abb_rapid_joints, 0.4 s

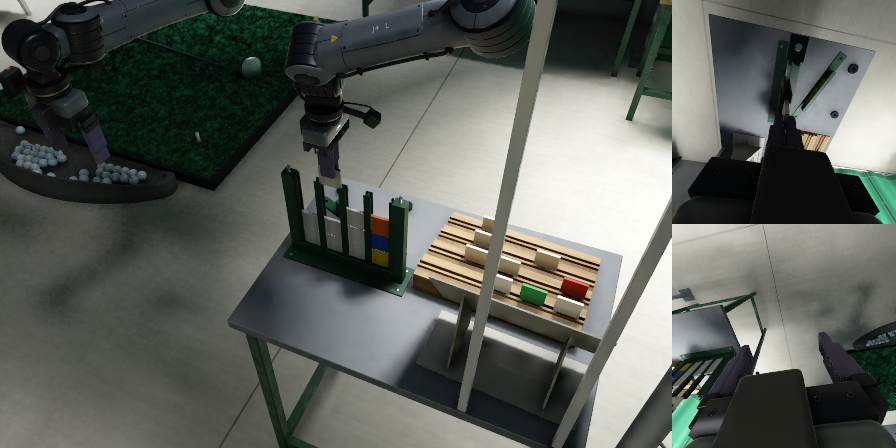R joints 16 5 18 84 -1 -100 -19, 501 -405 357, 0 0 -100, 0 -100 0, 94. L joints 55 10 -105 90 -69 -34 78, 294 3 272, 0 0 -100, -100 0 0, 5. Torso joints 786. Base. Camera 1054 428 1022, -61 -34 -72, -43 90 -6
T_ROB_R: MoveAbsJ [15.7,5.3,18.4,83.6,-0.6,-100.2,-18.5], vmax, fine, tool0;
T_ROB_R: g_MoveTo 94.0;
T_ROB_L: MoveAbsJ [55.2,10.2,-104.6,90.3,-68.6,-34.4,77.9], vmax, fine, tool0;
T_ROB_L: g_MoveTo 4.9;
Set_torso [785.7];
Set_base [0.0,0.0,0.0];

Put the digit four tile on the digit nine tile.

T_ROB_R: MoveAbsJ [15.7,5.3,18.5,83.6,-0.6,-100.1,-18.6], vmax, fine, tool0;
T_ROB_L: MoveAbsJ [50.3,7.8,-108.7,78.5,-57.3,-33.7,67.2], vmax, fine, tool0;
T_ROB_L: g_MoveTo 0.0;
Set_base [-0.2,0.0,0.0];
